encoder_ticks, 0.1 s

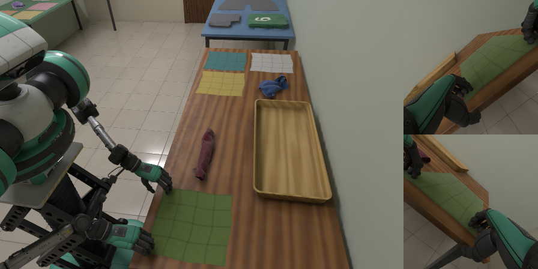R joints -11 43 -40 128 -24 -54 62, 348 -124 786, 25 3 -97, 96 11 25, 49, tips 15 17 124, 21 79 125, 4 82 125, -13 78 122, -27 79 109. L joints -17 31 -34 126 -25 -53 50, 350 105 786, 25 -2 -97, -96 9 -25, 53, tips 15 -15 124, 21 -82 126, 4 -83 125, -12 -80 122, -27 -82 110. Torso joints 299. Base. Camera 654 -532 1680, -14 74 -66, 99 15 -3
1918,2536,1597,3501,1775,1432,2750,49,15,17,124,21,79,125,4,82,125,-13,78,122,-27,79,109,1856,2395,1664,3487,1758,1441,2617,53,15,-15,124,21,-82,126,4,-83,125,-12,-80,122,-27,-82,110,299,0,0,2048

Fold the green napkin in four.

1904,2533,1597,3500,1745,1444,2766,45,15,17,125,21,76,125,4,77,125,-13,76,122,-27,78,109,1842,2395,1663,3486,1729,1456,2631,47,15,-16,124,21,-77,126,4,-78,125,-13,-78,122,-27,-80,110,299,0,0,2048
